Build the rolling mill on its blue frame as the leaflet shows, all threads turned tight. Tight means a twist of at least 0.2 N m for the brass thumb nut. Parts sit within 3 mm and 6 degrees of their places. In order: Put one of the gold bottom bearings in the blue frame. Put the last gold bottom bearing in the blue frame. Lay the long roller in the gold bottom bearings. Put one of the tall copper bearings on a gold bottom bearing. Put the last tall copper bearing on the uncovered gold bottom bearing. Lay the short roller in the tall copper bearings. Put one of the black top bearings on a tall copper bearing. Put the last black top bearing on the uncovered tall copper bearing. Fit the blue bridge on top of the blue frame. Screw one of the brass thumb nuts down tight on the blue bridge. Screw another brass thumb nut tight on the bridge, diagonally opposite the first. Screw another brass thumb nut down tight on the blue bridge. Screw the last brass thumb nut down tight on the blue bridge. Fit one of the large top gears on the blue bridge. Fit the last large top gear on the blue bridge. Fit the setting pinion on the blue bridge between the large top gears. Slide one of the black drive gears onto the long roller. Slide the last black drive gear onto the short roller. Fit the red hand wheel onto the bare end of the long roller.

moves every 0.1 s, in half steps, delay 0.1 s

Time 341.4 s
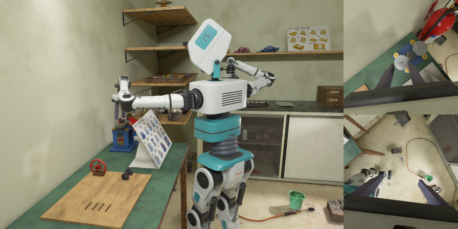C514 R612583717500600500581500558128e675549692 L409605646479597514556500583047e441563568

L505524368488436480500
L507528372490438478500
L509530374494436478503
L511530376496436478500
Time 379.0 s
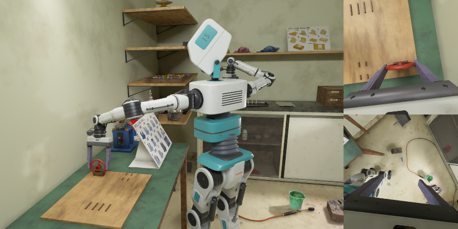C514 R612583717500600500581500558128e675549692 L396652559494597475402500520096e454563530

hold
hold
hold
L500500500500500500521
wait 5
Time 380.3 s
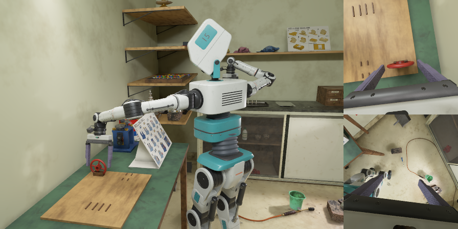C514 R612583717500600500581500558128e675549692 L396646560494597475402499521117e455563529

L504430518
L502448514
L502466508
L500482506
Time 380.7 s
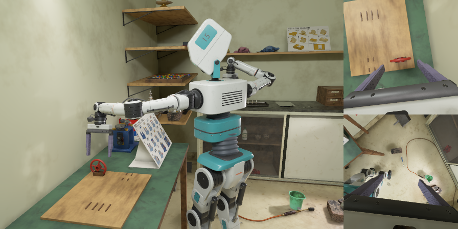C514 R613583717500600500581500558128e675549692 L397634563494597475402499521117e455562528

L500492502
hold
hold
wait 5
L500514496
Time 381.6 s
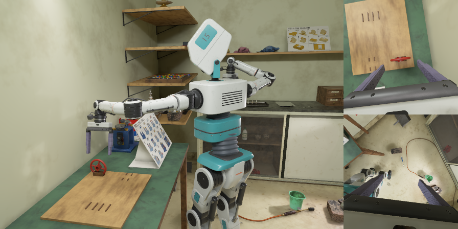C514 R612583717500600500581500558128e675549692 L397632564494597475402500520117e455562529

L500530492
L498546488500500498500
L498556486
L498558484
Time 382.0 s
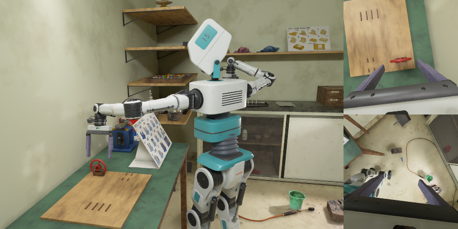C514 R612583717500600500581500558128e675549692 L397640562495597475402501520117e454563529

L498556484
L498544488
L498530494
L498514498
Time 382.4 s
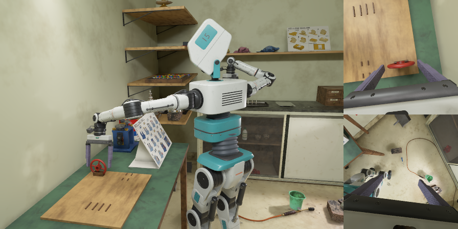C514 R612583717500600500581500558128e675549692 L396650559495597475402501520117e454563530

hold
L500500500
L500500500500500500460
L500500498500500500460
L500500500500500500460
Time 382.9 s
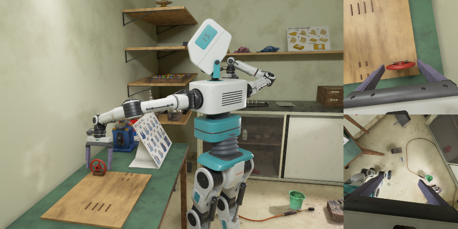C514 R612583717500600500581500558128e675549692 L396652559495597475402501521117e454563530

L500500500
hold
L500500500500500500460
L500500500500500500490
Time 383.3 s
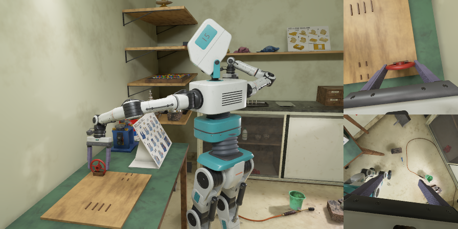C514 R612583717500600500581500558128e675549692 L396652559495597475402501521096e454563530

L500500500500500500490
L500500500500500500490
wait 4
L502500500500500500521
hold
hold
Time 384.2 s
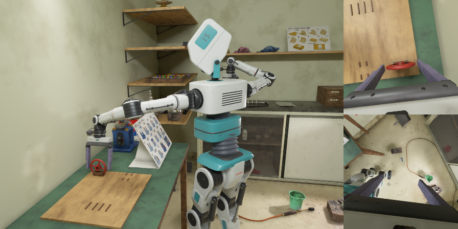C514 R612583717500600500581500558128e675549692 L396652559495597475402501521117e454563530

hold
L500490502
L500470508
L502448514
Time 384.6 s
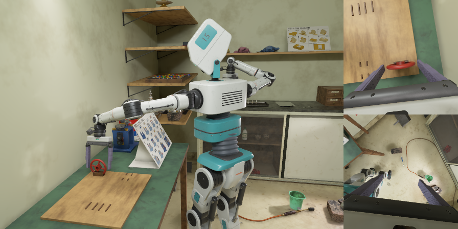C514 R612583717500600500581500558128e675549692 L396649559495597475402501521117e454563529

L504428520
L506428520
L504446514
L502468508
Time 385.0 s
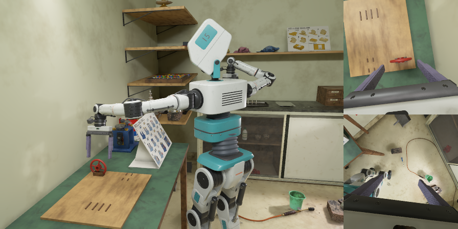C514 R613583717500600500581500558128e675549692 L397635563495597475402500521117e455562529

L500482504
L500492502
hold
hold
